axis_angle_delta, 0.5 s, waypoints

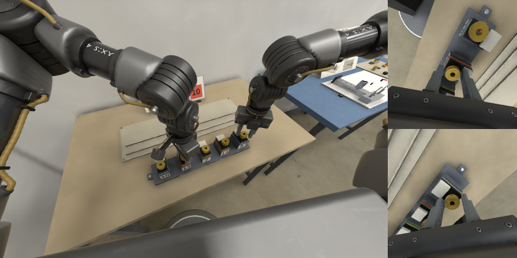R 402 -267 950, 0 0 -100, -40 -91 0, 37. L 345 -17 950, 0 0 -100, 88 47 0, 37. Base. Head -10 50. Camera 126 -13 1362, 63 -11 -77, -17 -99 0

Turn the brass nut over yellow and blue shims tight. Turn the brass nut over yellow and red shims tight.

right position: 0.0 0.0 0.0; rotation: -0.03 0.03 -1.00 0.2; gripper: 0.0
left position: 0.0 0.0 0.1; rotation: -0.01 0.05 -1.00 0.1; gripper: 0.0
base: 0.0 0.0 0.1
head: -0.1 0.0
